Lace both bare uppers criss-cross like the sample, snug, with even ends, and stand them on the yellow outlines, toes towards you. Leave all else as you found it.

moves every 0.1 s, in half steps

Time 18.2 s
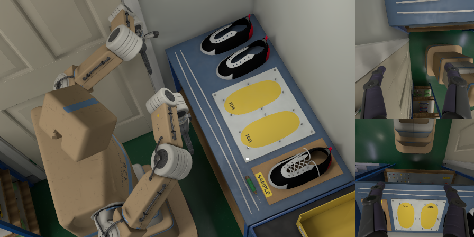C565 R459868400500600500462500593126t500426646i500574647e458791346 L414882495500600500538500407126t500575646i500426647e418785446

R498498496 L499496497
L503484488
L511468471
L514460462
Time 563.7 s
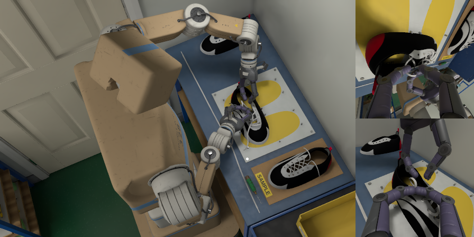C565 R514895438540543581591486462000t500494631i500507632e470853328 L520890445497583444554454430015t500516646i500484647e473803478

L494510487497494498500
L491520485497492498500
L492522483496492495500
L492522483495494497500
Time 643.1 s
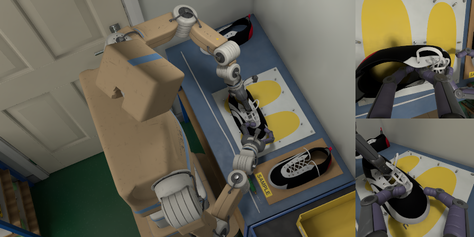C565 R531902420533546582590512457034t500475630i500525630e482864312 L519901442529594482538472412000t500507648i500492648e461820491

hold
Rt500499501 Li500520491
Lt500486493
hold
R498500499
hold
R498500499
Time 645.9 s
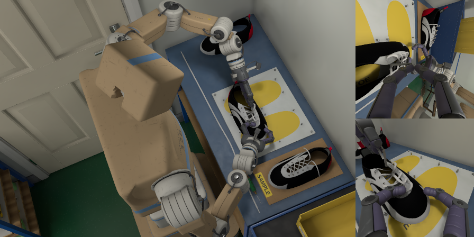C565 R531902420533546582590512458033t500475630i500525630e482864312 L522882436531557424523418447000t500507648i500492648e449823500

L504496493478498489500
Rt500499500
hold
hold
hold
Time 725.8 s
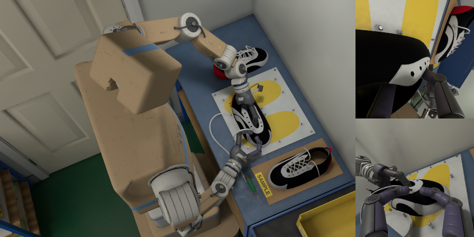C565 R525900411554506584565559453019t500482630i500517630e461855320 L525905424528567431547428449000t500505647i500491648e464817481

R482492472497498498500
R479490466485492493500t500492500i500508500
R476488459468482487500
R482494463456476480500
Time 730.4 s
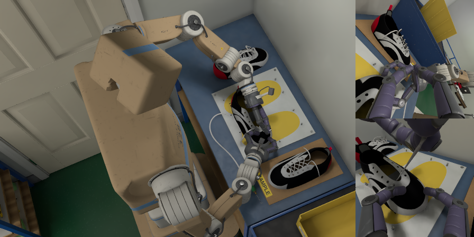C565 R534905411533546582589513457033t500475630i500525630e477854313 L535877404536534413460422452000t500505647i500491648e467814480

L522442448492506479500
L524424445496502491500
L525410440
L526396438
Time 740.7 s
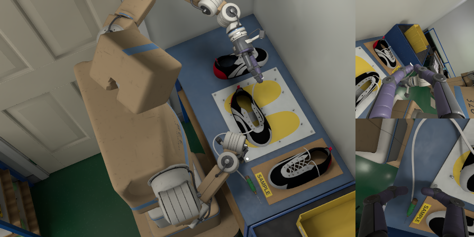C565 R504904382500600500572500569024t500479630i500520630e466854326 L526821429539537416469419450000t500505647i500491648e447777508

hold
hold
hold
hold
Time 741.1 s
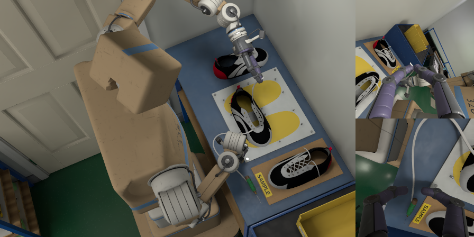C565 R504904382500600500572500569024t500479630i500520630e466854326 L526821429539537416469419450000t500505647i500491648e447777508

R499498497 L500498496
R500498496
L499498495
hold
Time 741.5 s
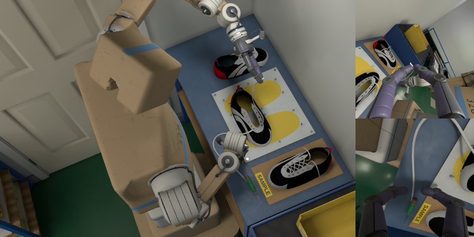C565 R504904381500600500572500569024t500479630i500520630e466854326 L527821428539537416469419450000t500505647i500491648e447777508

hold
hold
hold
hold
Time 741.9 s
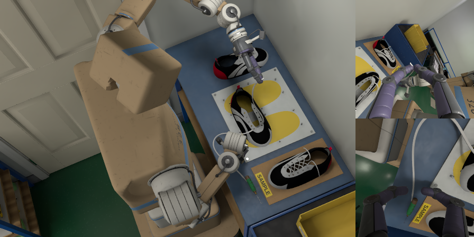C565 R504904381500600500572500569024t500479630i500520630e466854326 L526821428539537416469419450000t500505647i500491648e447777508

hold
hold
R494522499501496498500t500501500i500499500
R488546500501492498500t500503499i500495498
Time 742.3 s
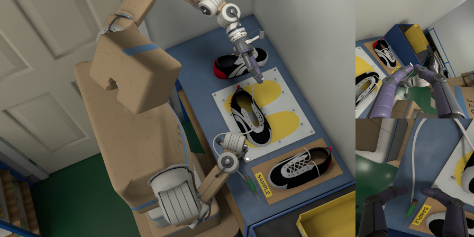C565 R504907382500600500571500571023t500480630i500520630e467854326 L526821428539537416469419450000t500505647i500491648e447777508

R489550498t500501500i500499500
R494536499500498500500t500503499i500496498
R497520498t500500501i500500501
R499510497t500502500i500496499
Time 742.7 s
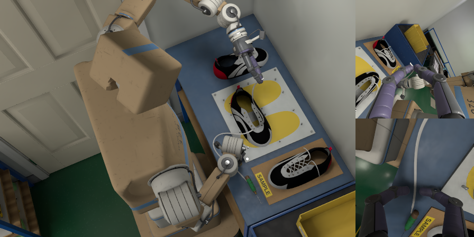C565 R503914382500600500570500572018t500482630i500517630e469854323 L526821428539537416469419450000t500505647i500491648e447777508

Rt500500501i500500501
R499500497t500502499i500496499
Rt500501500i500501501
hold
Rt500500501
hold
R498500499
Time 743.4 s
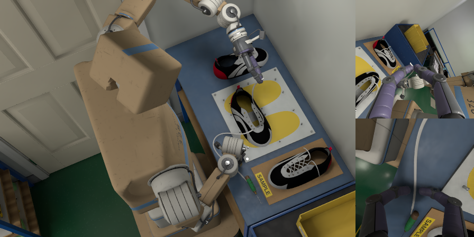C565 R503915382500600500570500572016t500483630i500516630e469854323 L526821428539537416469419450000t500505647i500491648e447777508

R498502499
R499502497
R499502497
Rt500505500i500495500
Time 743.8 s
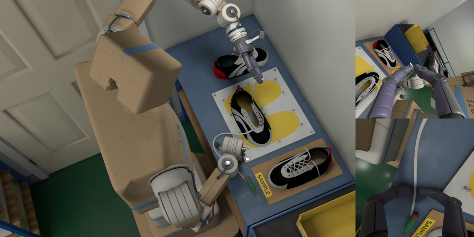C565 R503916382500600500570500572016t500483630i500516630e469854323 L526821428539537416469419450000t500505647i500491648e447777508

Rt500505500
hold
R501502498t500503500i500495500
Rt500503500i500495500
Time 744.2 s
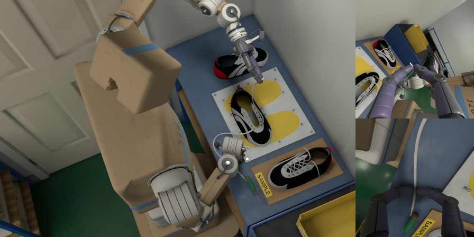C565 R503916382500600500570500572005t500489629i500510630e469854323 L526821428539537416469419450000t500505647i500491648e447777508

R499500497
Rt500503501i500496501
Rt500503501i500496501
Rt500503501
Rt500504500i500495500
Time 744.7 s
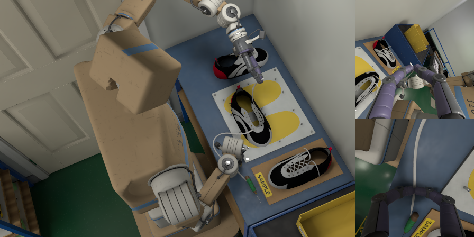C565 R503916382500600500570500572000t500492630i500506631e469854323 L526821428539537416469419450000t500505647i500491648e447777508

Rt500504500i500495500
Rt500500499i500498499
Rt500503498i500495497
Rt500505496i500492494
R498500496t500506496i500490494
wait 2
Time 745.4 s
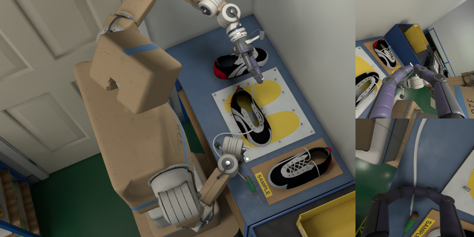C565 R503916382500600500570500572000t500492630i500506631e469854323 L526821428539537416469419450000t500505647i500491648e447777508

hold
R499502497
hold
Rt500506497
hold
R498500496
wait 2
R497480501
R496462502
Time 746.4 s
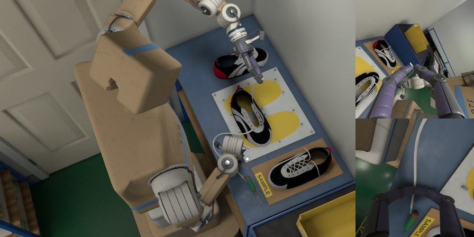C565 R503913382500600500570500572000t500493630i500506631e469854323 L526821428539537416469419450000t500505647i500491648e447777508

R496462502
R497476501
R498488499
hold
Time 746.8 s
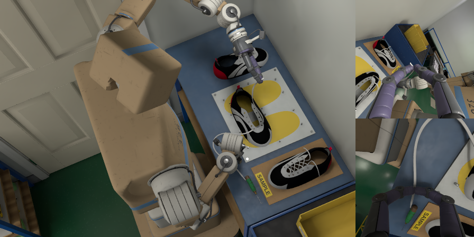C565 R502909383500600500569500572000t500493630i500506631e468854325 L526821428539537416469419450000t500505647i500491648e447777508

hold
R520472510513526489500
R538448523529552483500
R549434528541566478500
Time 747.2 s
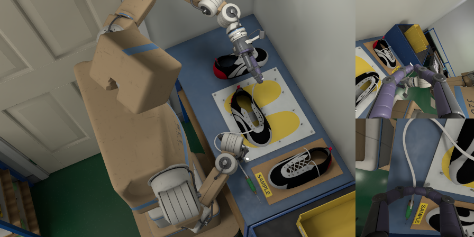C565 R508902386510599512584486553000t500493630i500506631e468854322 L526821428539537416469419450000t500505647i500491648e447777508

R549430530549568478500
R549428530555562480500
R548428529562556484500
R544430524567548490500
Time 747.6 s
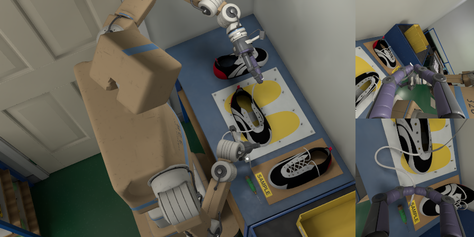C565 R519888393533586539593463503000t500493630i500506631e477854309 L526821428539537416469419450000t500505647i500491648e447777508

R542430523573542495500e525486429
R540430522576534502500e483492443
R541430521579528509500e468496457
R542432516577522519500e487494464
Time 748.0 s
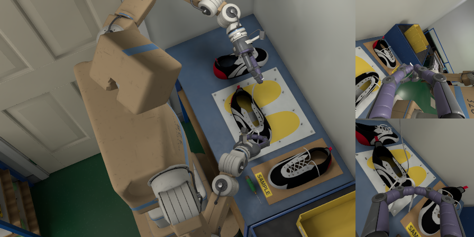C565 R527875398544561565590471466000t500493630i500506631e476852298 L526821428539537416468419450000t500505647i500491648e447777508

R543434514574516529500
R547436512569510540500
R549436511567508551500
R552434511563506562500
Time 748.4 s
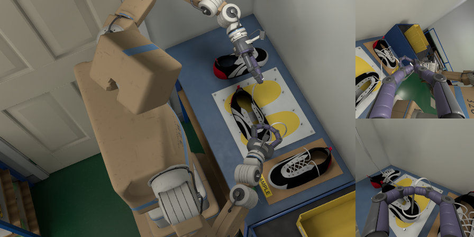C565 R537861402540534585587516453000t500493630i500506631e481850293 L527821428539537416469419450000t500505647i500491648e447777508

R549438511557504563500
R534456506538502545500
R517474503520500524500
R504490500506500509500
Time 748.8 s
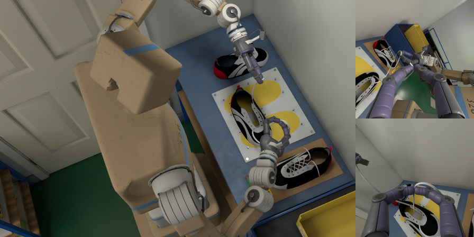C565 R545851403532519593574555463000t500493630i500506631e487849295 L527821428539537416469419450000t500505647i500491648e447777508

R500496500
hold
hold
hold
